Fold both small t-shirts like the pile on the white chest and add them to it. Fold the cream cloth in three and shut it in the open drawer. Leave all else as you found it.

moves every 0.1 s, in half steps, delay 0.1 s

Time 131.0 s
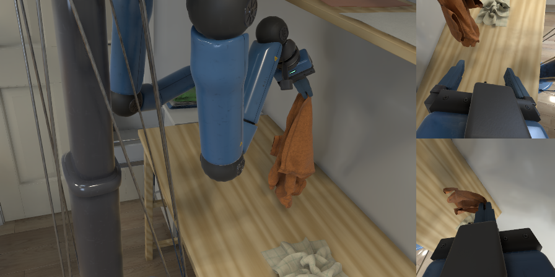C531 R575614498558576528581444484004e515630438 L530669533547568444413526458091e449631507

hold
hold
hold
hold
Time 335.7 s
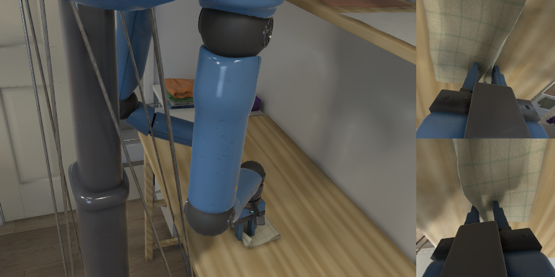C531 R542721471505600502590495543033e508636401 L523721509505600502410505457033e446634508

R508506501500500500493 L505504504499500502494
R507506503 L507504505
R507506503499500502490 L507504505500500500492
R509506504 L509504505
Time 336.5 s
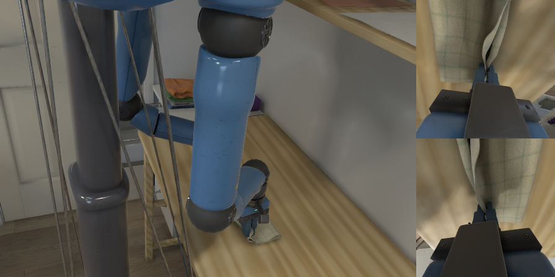C531 R545721473505600503590494544008e509636404 L527721510505600502410505457010e449635507

hold
hold
hold
R504498500 L502494505500500500500
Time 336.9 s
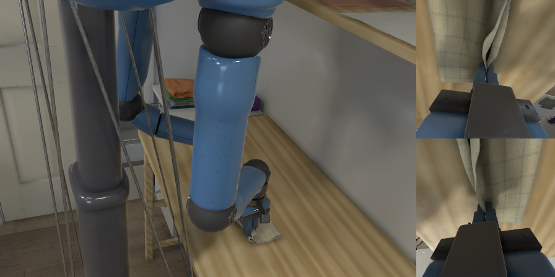C531 R546721473505600503590494544008e510637404 L527721511505600502410506457008e450635507

R510486502501500498500 L508484507501500498500
R517472506502500494500 L516472508502500494500
R521462508502500494500 L520460510504500495500
R522456510502500494500 L522454510504500495500
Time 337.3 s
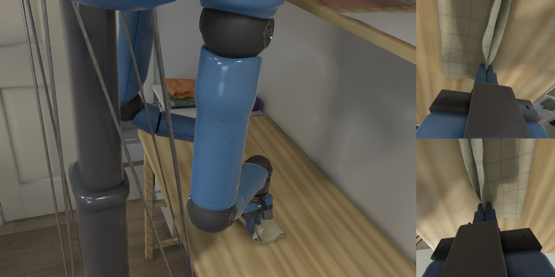C531 R548717474507600504590492544007e509637403 L530717512508600503410508457006e449635507

R525452512503500493500 L525454512503500493500
R527452513504502491500 L527454514503502493500
R527456513505502493500 L529454513505502493500
R525456512505504493500 L534456513505502491500
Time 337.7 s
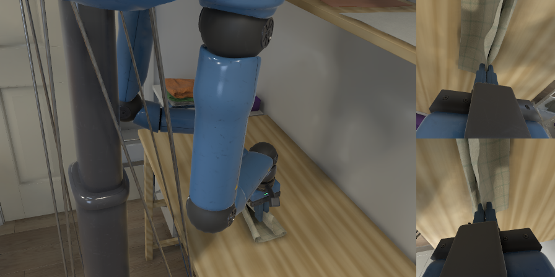C531 R554706477513599506589486543007e509636403 L535706515513599506410514458006e449635507

R526456510503506493500 L534458513503504493500
R527458508503506493500 L534458513503506493500
R527460508503506493500 L536458512503508493500
R525460507503508493500 L536460512503508493500
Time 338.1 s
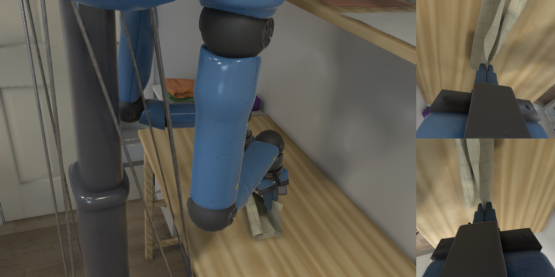C531 R560697479519598508590480538007e509637404 L543696518519598508410520461006e452635506

R525462507503508493500 L538462512503508493500
R529464509503508493500 L540462513505508493500
R531464509502508494500 L543464512502508494500
R529466507502510494500 L544466513502510494500
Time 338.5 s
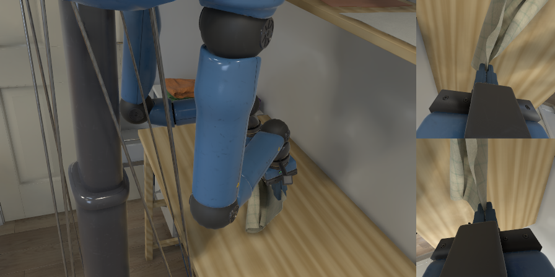C531 R566688481524597509591474532007e510637406 L552688520525597509409526468006e457636507

R529468507500510494500 L543468512502510494500
R531468508500510494500 L543468512502510494500
R531470508502512494500 L545470511502510494500
R529472507501512496500 L547472511501512496500
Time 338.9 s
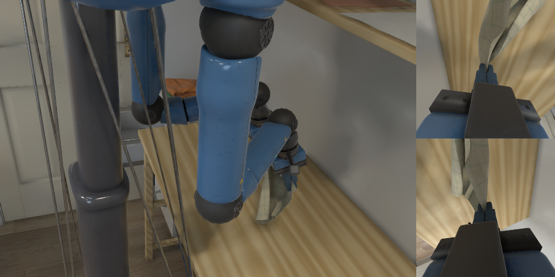C531 R573681482529595508592470525007e513637411 L562681523529595508408530475006e465637507

R529474507500512496500 L548474510501512496500
R528476506500510496500 L544476508500510496500
R526480505501510496500 L538480508500510496500
R518484503501508498500 L529484507501508496500
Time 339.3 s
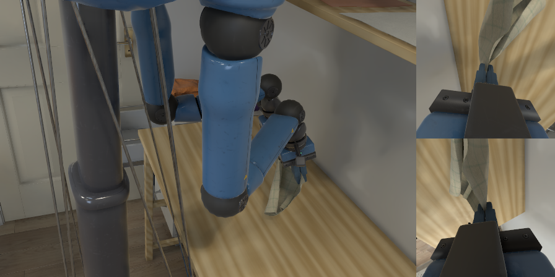C531 R580675484533594506593467517007e516636415 L572675525533594505407533483006e475636509

R512488502501504498500 L520488503501506498500
R506494502501502498500 L510494502
hold
R500500500 L500498500
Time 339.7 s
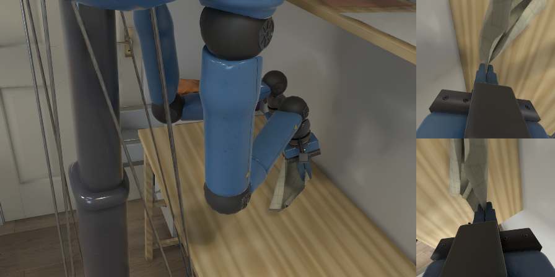C531 R582673484534594505593466513007e518636417 L576673526534594504407534487006e479636510

hold
hold
hold
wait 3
R500506500 L500506500
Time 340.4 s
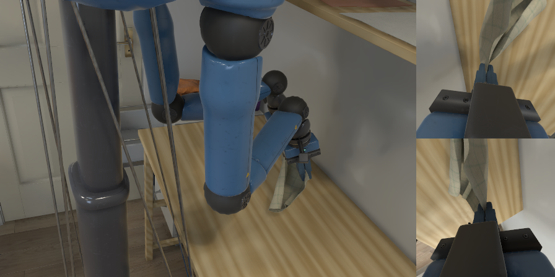C531 R582673484534594505593466513007e518636417 L576673526534594505407534487006e479636510

R500514500 L500516500
R500524500 L500524500
R500528500 L500528500
R501532498 L502532501
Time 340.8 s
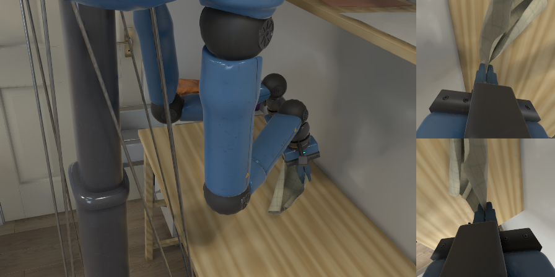C531 R582676484534594505593466513007e517636417 L576676526534594505407534487006e479636510

R503534499 L503534499
R504536500 L504534500
R508534501 L506534500
R514532503 L514532503
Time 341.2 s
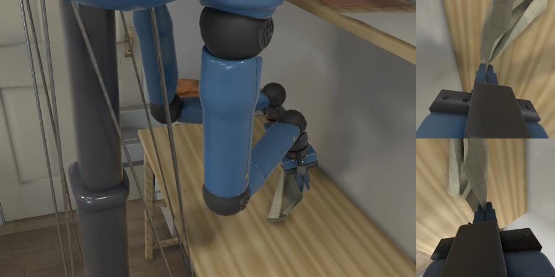C531 R583684484534594505593466513007e517636416 L577684526534594505407534487006e478636509

R520528503 L520528503
R522526504 L524526505
R522526504 L522526504
R513528501499500502500 L513528501
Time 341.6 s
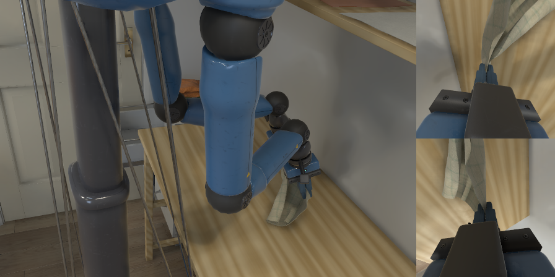C531 R587691485534594505593466513007e519636418 L581691527534594504407534487006e482636510

R500532500 L500532500499500502500
R490528498499500502500 L490530498500500504500
R484522498500500504500 L484522498
R484516498 L482516497499500502500
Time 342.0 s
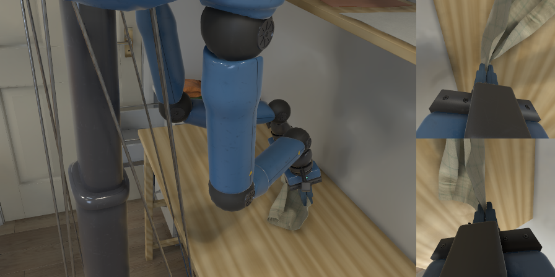C531 R588698485533594504593467514007e520636419 L582698527532595504406533487006e484635510

R486510497499500502500 L486510497499500502500
R493506497 L494506498
R498502499
L500498500
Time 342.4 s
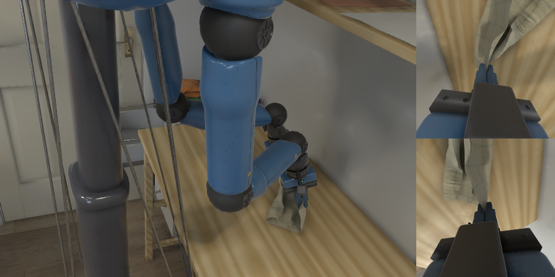C531 R585701485531595504594469514007e519636419 L579700526531595504406531487006e482636510

L500498500
hold
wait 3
L502498501
hold
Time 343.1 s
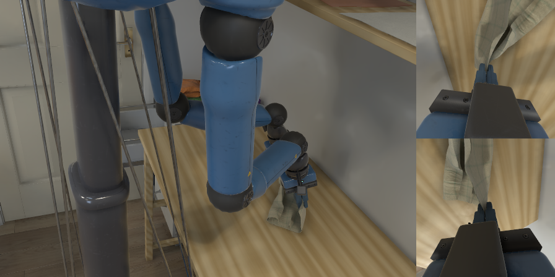C531 R585701485531595504594469514007e519636419 L579700526531595504406531487006e482636510

hold
hold
R499504502500502500500 L494506500499502502500
R498510506499504502500 L489512500499504502500
R496514509499504504500 L487516501500504500500
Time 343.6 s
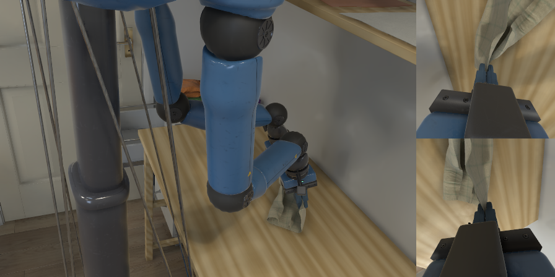C531 R585701485531595504594469513007e519636419 L579701526530595504406531487006e483636510

R496516511500506504500 L484520503501506498500
R498518512501506503500 L481522504500506500500
R496518511499506502500 L480522503500506500500
R495518509499506504500 L480522501500506500500
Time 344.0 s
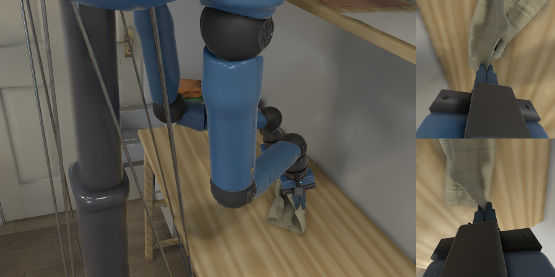C531 R584705487528596503595472509007e521635422 L575705527531595503405531491006e480636510

R495518509500506504500 L482522502500506500500
R495520509500506504500 L484522503500508500500
R495518509501506503500 L484522503500506500500
R493518508501506503500 L484522503500506500500
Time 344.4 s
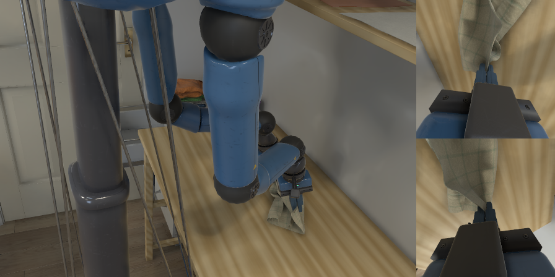C531 R583709489526597501597474505007e523635425 L571710528531595501405531496006e477636510

R492520505500508504500 L484524503500508500500
R493520506500508504500 L484524503500508500500
R493520506500508504500 L487524501500506500500
R494516504499506504500 L491518501500504500500
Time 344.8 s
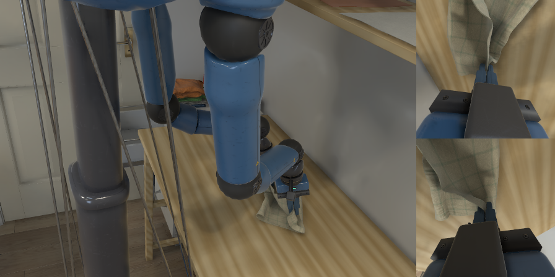C531 R582714491523597500597477499007e525634428 L568716528531595499405531501006e476636510

R495512502 L494512500500504500500
R497506501501502503500 L496506500
hold
R500498500500500500500
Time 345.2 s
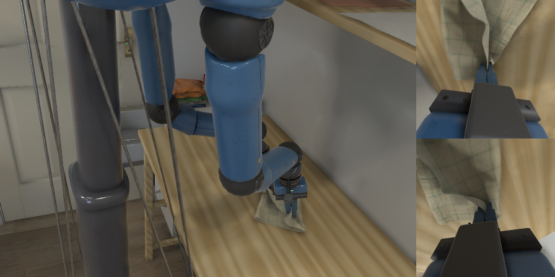C531 R581717491521598499598479496007e526633429 L566719528531595498405531504005e475636510

hold
R500500500
R497500501 L502500501502502501500
R493498502503502499500 L504500506502504501500
R486496503503506497500 L507498509500506500500
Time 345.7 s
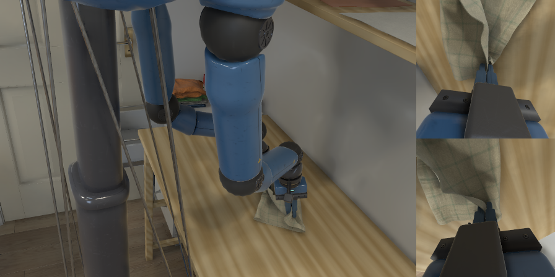C531 R581717492521598499598479496007e526633429 L566719528531595499405531504005e475636510

R481496506503508497500 L510496514500508500500
R476496506505508498500 L513496518500510500500
R476496508505508498500 L514496518500510500500
R477496510506510496500 L513496518500510500500
